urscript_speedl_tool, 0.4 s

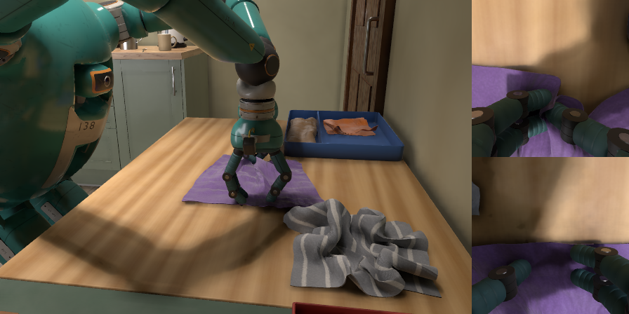R 35 301 663, 0 100 0, -99 0 16, 33, tips 0 -25 145, 12 25 146, -12 25 146. L 48 301 882, 0 100 0, 98 0 -21, 0, tips 0 5 142, 12 -7 145, -12 -6 144. Base. Camera 318, 0 32 95, 100 1 0

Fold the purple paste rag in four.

speedl(in_tool([0.000, 0.000, 0.000, 0.00, 0.00, 0.00]), a=5) # right
rq_move(253) # right
set_thumb([0.000, 0.027, -0.007]) # right
set_index([0.000, -0.024, -0.005]) # right
set_middle([0.000, -0.025, -0.005]) # right
speedl(in_tool([0.000, 0.000, 0.000, 0.00, 0.00, 0.00]), a=5) # left
rq_move(255) # left
set_thumb([0.000, 0.000, 0.000]) # left
set_index([0.000, 0.000, 0.000]) # left
set_middle([0.000, 0.000, 0.000]) # left
set_base([0.000, 0.000, 0.000])
